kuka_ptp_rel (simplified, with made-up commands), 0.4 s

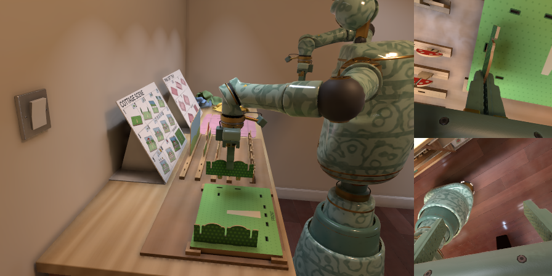R joints 31 121 -19 138 -91 89 -173, 283 -384 231, -1 0 -100, 0 -100 0, 110. L joints 90 85 -90 116 117 -100 78, 382 430 103, -1 0 -100, -29 96 0, 2. Torso joints 317. Base. Camera 143 1210 461, 35 -88 -32, -92 -39 3

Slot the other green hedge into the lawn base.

R: PTP_REL {A1 0.04, A2 0.02, A3 0.00, A4 0.05, A5 0.01, A6 0.00, A7 0.03}
L: PTP_REL {A1 -0.48, A2 0.32, A3 -0.25, A4 0.24, A5 -0.73, A6 0.87, A7 -0.42}
L: GRIP(0.2)
